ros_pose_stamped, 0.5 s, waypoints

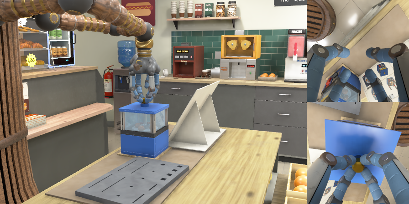R 646 -51 248, 0 0 -100, -62 79 0, 20, tips 0 -19 178, 20 -1 178, 0 21 178, -20 0 178. L 585 254 259, 0 0 -100, 28 96 0, 56, tips 0 38 179, 38 0 179, 0 -38 179, -38 0 179. Base. Camera 890 -1459 493, -14 97 -18, 99 14 -1
right_pose: {position: {x: 0.6460, y: -0.0511, z: 0.2476}, orientation: {x: 0.325, y: -0.946, z: 0.002, w: 0.001}}
right_gripper: {position: 0.0202}
right_thumb: {thumb_x: 0.0000, thumb_y: -0.0191, thumb_z: 0.1784}
right_index: {index_x: 0.0201, index_y: -0.0006, index_z: 0.1778}
right_middle: {middle_x: 0.0004, middle_y: 0.0207, middle_z: 0.1782}
right_ring: {ring_x: -0.0198, ring_y: 0.0003, ring_z: 0.1775}
left_pose: {position: {x: 0.5847, y: 0.2540, z: 0.2592}, orientation: {x: -0.140, y: -0.990, z: 0.002, w: 0.001}}
left_gripper: {position: 0.0557}
left_thumb: {thumb_x: 0.0000, thumb_y: 0.0376, thumb_z: 0.1787}
left_index: {index_x: 0.0376, index_y: 0.0003, index_z: 0.1789}
left_middle: {middle_x: -0.0001, middle_y: -0.0377, middle_z: 0.1790}
left_ring: {ring_x: -0.0376, ring_y: 0.0001, ring_z: 0.1786}
base: {forward: 0.0000, left: 0.0000, turn_left: 0.000}

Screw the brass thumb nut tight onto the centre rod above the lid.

right_pose: {position: {x: 0.6457, y: -0.0503, z: 0.2466}, orientation: {x: -0.136, y: -0.991, z: 0.001, w: 0.001}}
right_gripper: {position: 0.0055}
right_thumb: {thumb_x: -0.0010, thumb_y: 0.0004, thumb_z: 0.1664}
right_index: {index_x: -0.0060, index_y: -0.0025, index_z: 0.1618}
right_middle: {middle_x: 0.0004, middle_y: -0.0084, middle_z: 0.1592}
right_ring: {ring_x: 0.0072, ring_y: 0.0023, ring_z: 0.1606}
left_pose: {position: {x: 0.5847, y: 0.2547, z: 0.2584}, orientation: {x: -0.139, y: -0.990, z: 0.000, w: 0.001}}
left_gripper: {position: 0.0559}
left_thumb: {thumb_x: 0.0000, thumb_y: 0.0375, thumb_z: 0.1787}
left_index: {index_x: 0.0378, index_y: 0.0003, index_z: 0.1787}
left_middle: {middle_x: -0.0002, middle_y: -0.0381, middle_z: 0.1789}
left_ring: {ring_x: -0.0373, ring_y: 0.0003, ring_z: 0.1784}
base: {forward: -0.0001, left: -0.0001, turn_left: 0.000}
